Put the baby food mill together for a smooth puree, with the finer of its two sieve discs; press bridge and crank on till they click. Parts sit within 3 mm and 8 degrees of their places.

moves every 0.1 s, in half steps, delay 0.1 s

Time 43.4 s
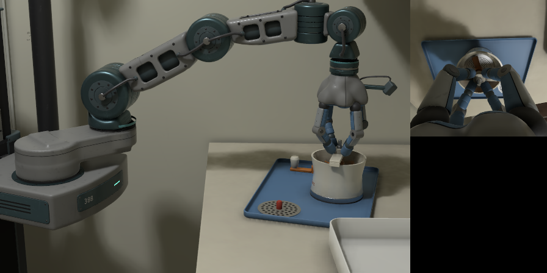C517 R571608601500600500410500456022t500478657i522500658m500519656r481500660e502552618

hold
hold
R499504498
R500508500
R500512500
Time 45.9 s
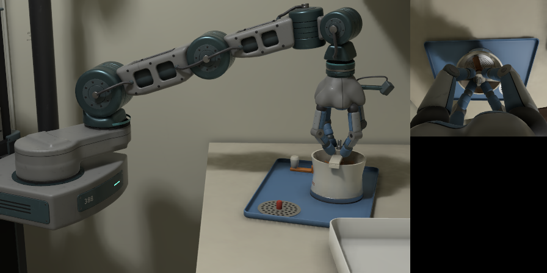C517 R571608601504600503410505456022t500478657i522500658m500519656r481500659e502562620

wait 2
R499506503
R499508503
R498512501
R500514500
R500518500
R500520500
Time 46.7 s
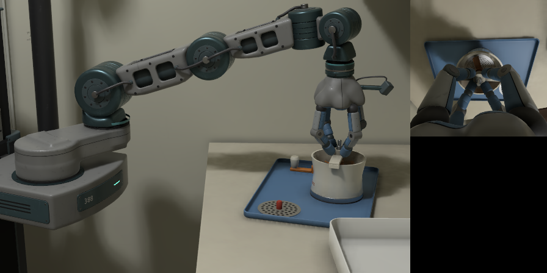C517 R571608601505600503411505456022t500478657i522500658m500519656r481500659e502562620

R500524500
R500526500
R500530500
R501532502
R499534503
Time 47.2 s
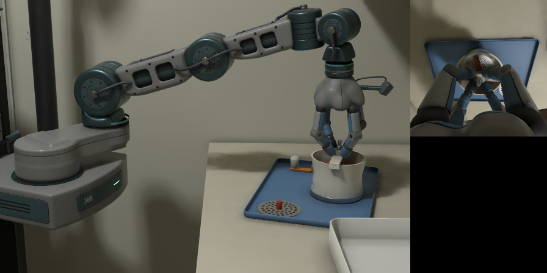C517 R571609601505600503411506456022t500478657i522500658m500519656r481500659e502563620

R499538503
R500540500
R500544500
R501548502
R504504500501500502500
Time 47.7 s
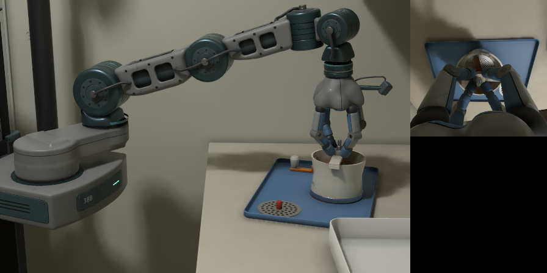C517 R571609601506600502411507456022t500478657i522500658m500519656r481500659e502564620

R503504501500500504500
hold
hold
hold
hold
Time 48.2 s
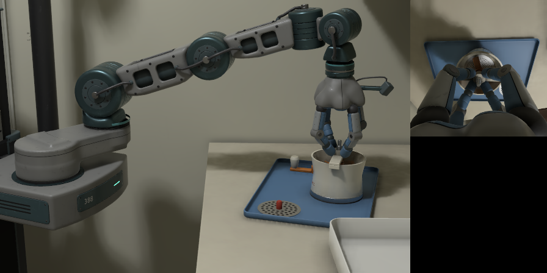C517 R571609601505600503411505456022t500478657i522500658m500519656r481500659e502562620

R501504502
R498500501
R498496501
R500492500
R500500500
hold
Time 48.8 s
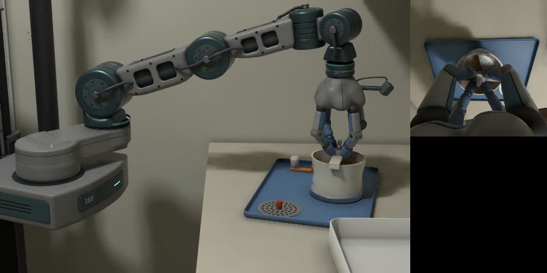C517 R571609601504600503410505456022t500478657i522500658m500519656r481500659e502562620

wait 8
Rt500521489i471500482m500474484r534500478
Rt500510495i484500491m500487493r517500489
Rt500497499i501500498m500504500r497500497
Rt500492500i508500500m500510501r489500498
Rt500491501i509500500m500511502r488500499
Rt500494501m500509502
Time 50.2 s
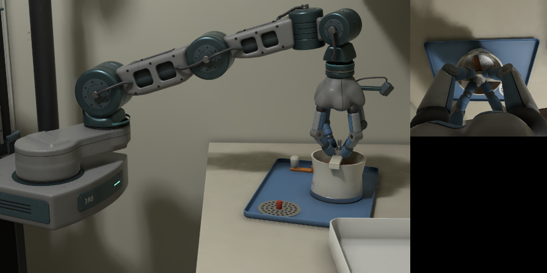C517 R571609601505600503411505456028t500476657i524500657m500522656r479500657e502562620

R500500500i503500500m500503500r496500500
Ri500500501
Rt500501500i499500500m500499500r501500500
hold
hold
R500482500499498503500
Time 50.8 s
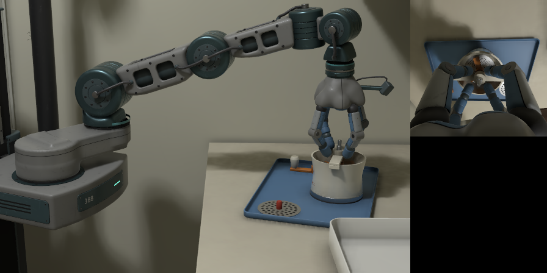C517 R571609601504600502411505456040t500471658i530500657m500529657r470500657e502562620

R498460501499496503500
R495440507500492500500
R491436521500490500500
R485466550499488503500
R476506574498488504500
